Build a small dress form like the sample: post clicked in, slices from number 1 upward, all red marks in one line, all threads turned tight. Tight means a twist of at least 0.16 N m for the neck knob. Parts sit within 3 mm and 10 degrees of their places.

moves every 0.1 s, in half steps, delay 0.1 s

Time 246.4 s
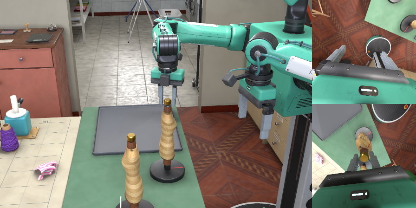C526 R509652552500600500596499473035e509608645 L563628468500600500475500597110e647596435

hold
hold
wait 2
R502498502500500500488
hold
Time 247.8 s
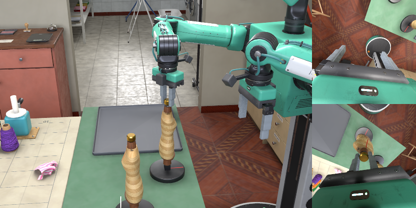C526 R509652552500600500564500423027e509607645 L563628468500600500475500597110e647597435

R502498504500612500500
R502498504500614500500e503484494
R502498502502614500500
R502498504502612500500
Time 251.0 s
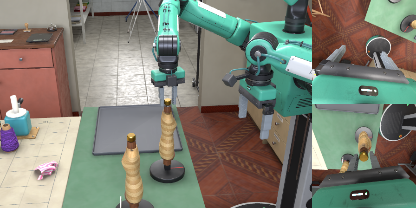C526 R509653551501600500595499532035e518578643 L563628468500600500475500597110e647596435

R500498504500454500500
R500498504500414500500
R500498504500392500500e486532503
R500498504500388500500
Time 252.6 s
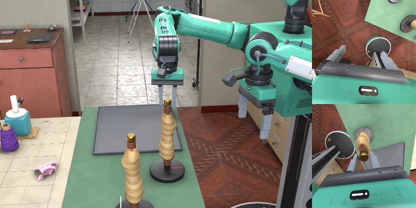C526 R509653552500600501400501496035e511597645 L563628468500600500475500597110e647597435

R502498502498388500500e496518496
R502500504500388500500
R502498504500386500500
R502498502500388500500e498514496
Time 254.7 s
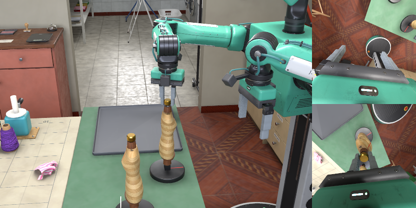C526 R509653552501600500597500474027e509609644 L563628468500600500475500597110e647597435

R502498502500586500500
R500498504500608502500
R500498502500612502500e502488500
R500498504500614500500
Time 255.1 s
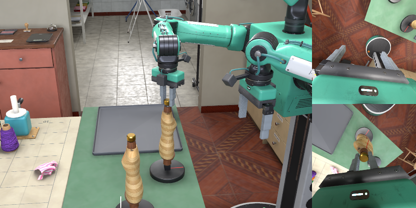C526 R509653552500600500572500430027e509607645 L563628468500600500475500597110e647597435

R500498504500614500500e502486498
R500498504500614500500
R500498504500612502500e504482496
R500498504500614502500
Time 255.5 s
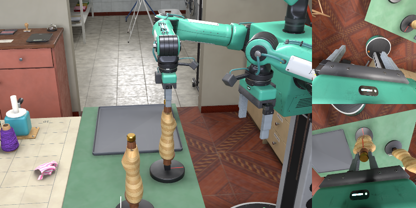C526 R509653552500600500498500400027e509604645 L563628468500600500475500597110e647596435

R500498504500614500500
R500498504500614500500e503484494
R500498504500612500500
R500498504500612500500e504482496
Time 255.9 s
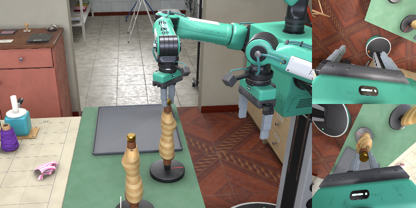C526 R509653551500600500426500433027e510601645 L563628468500600500475500597110e647596435

R501498506500614500500
R502498506502614500500e506480496
R502498506500612500500
R502498504500612500500
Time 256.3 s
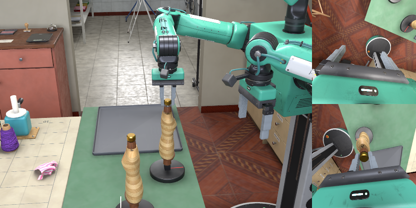C526 R509653552500600501400500508027e511597645 L563628468500600500475500597110e647596435

R502498504500612500500e506480496
R502498504500612500500
R502498504500614500500e508476495
R502498504500614500500
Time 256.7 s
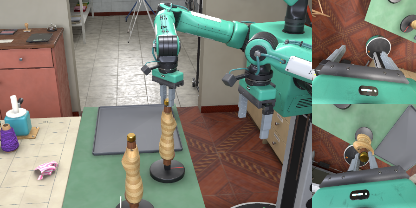C526 R509653552501600500437500577027e512593645 L563628468500600500475500597110e647596435

R504498504500612500500e507476493
R504498504500612500500
R502498504500612500500e509474493
R502498504500612500500
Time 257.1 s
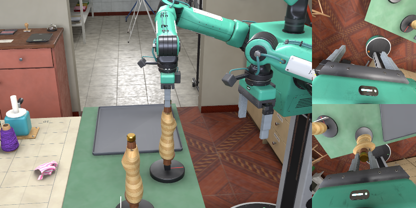C526 R509653552501600500513500599027e513588645 L563628468500600500475500597110e647596435

R502498504500612500500e511474493
R502498502500614500500
R502498502500606500500e513472489
R502498502500568500500
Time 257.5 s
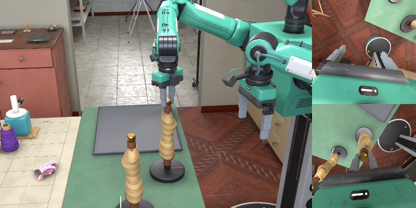C526 R509653552500600500581500559027e516582644 L563628468500600500475500597110e647596435

hold
R502498502500504500500
hold
R502498502500500500508
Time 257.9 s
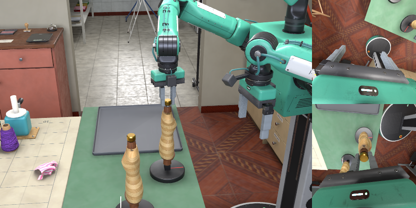C526 R509653552500600500595499532027e517579643 L563628468500600500475500597110e647596435

hold
hold
hold
R502498504498492500500
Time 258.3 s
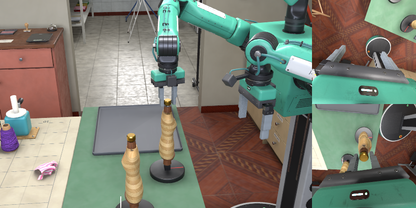C526 R509653551501600500595499532035e517579643 L563628468500600500475500597110e647596435

R502498506498454500500
R502498506500414500500e488526503
R500500504500392500500
R500498502500388500500e488530499
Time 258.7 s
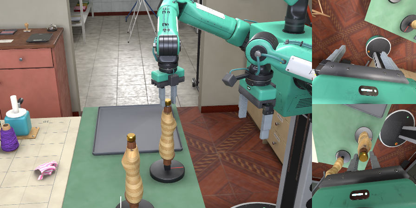C526 R509653552501600500580500560035e516582644 L563628468500600500475500597110e647596435

R502498504500388500500
R502498502500388500500
R502500504500388500500e490530499
R502498504500386500500
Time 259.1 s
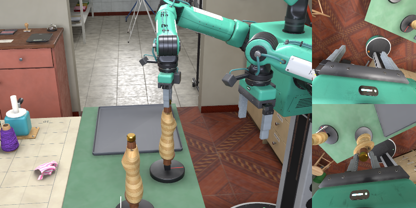C526 R509653552501600500513500599035e513588645 L563628468500600500475500597110e647596435

R502498504500386500500e494522497
R502500502500388500500
R500498502500388500500e494522497
R500498502500388500500
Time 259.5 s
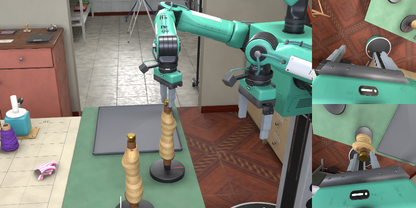C526 R509653552501600501436500577035e512593645 L563628468500600500475500597110e647597435

R502498504500386500500e494522499
R502500504500386500500
R502498504500388500500e496518496
R502500502500388500500
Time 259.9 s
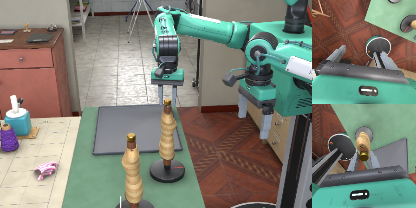C526 R509653552501600501400501506035e511598645 L563628468500600500475500597110e647596435

R500498502498388500500e498514494
R502498504500388500500
R500496504500388500500
R502498502498388500500e496520498
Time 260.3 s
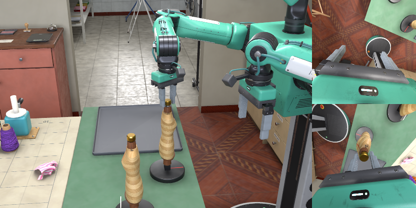C526 R509653552500600501426501432035e510601645 L563628468500600500475500597110e647597435

R502500502498386500500
R502500504500386500500e498512498
R500500504500388500500
R500496502498388500500
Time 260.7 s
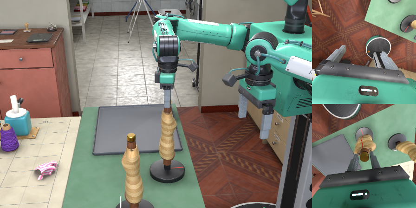C526 R509653552500600501499501400035e509604645 L563628468500600500475500597110e647596435

R502498502498388500500e498514498
R502498504500386500500
R502498504500386500500
R502498502498396500500e499510494
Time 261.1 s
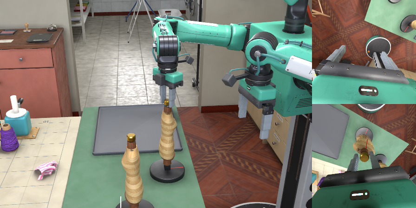C526 R509653552500600500572500430035e509607645 L563628468500600500475500597110e647596435

R502500502498432500500
hold
R502498504500496500500
R502498504500500500489
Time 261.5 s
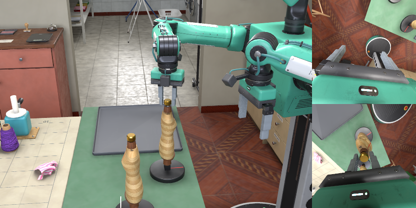C526 R509653552501600500597499474035e509608645 L563628468500600500475500597110e647597435

hold
hold
hold
R500498502500508500500
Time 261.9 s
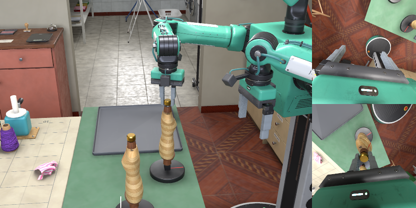C526 R509653552501600500597499474027e509608645 L563628468500600500475500597110e647597435

R500498502500546500500
R500498502500586502500
R500498504500608502500e502486496
R500498504500614500500
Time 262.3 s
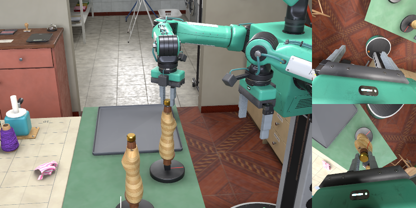C526 R509653552500600500584500446027e509608645 L563628468500600500475500597110e647597435

R500498504500614500500
R500498504500614500500e502488498
R500498504500612500500
R498498504500614500500e504482496
